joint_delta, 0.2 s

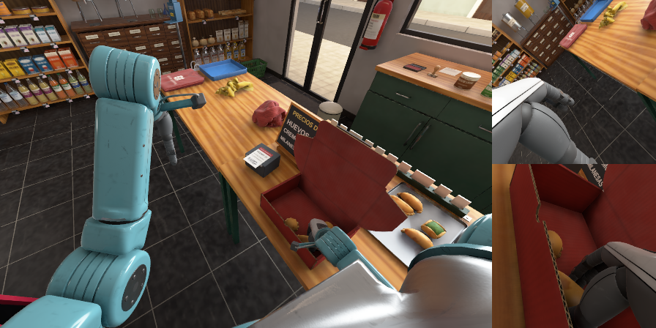R joints -30 13 4 119 -13 -64 52, 260 -353 23, -4 4 -100, 74 -67 -6, 36, tips 14 21 125, 21 72 125, 4 72 125. L joints 52 -23 -25 90 -16 -111 25, 510 -27 382, 0 0 -100, -100 0 0, 96, tips 15 12 123, 21 -106 124, 4 -106 125. Torso joints 449. Base. Head -26 46. Camera 102 -35 687, 63 -30 -72, -43 -90 0

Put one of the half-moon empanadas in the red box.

R501498499495498505502486t501513498i500494499m499495499 B500500500
